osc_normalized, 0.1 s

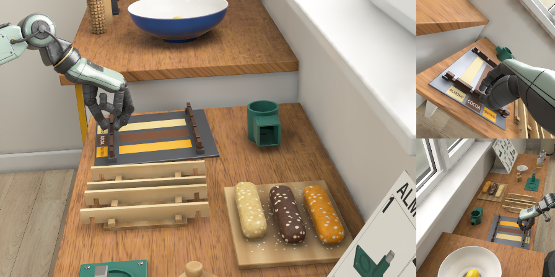R 475 114 851, 3 -2 -100, 99 -11 3, 8, tips 19 42 149, 31 69 150, 8 69 150, -14 51 67. Camera 384 -1215 1433, 21 88 -44, 97 -25 -4

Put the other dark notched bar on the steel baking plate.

[0.004, -0.006, 0.044, -0.004, 0.004, 0.015, 0.81, 0.000, 0.000, 0.000, 0.000, 0.000, 0.000, 0.000, 0.000, 0.000, 0.000, -0.001, 0.022]
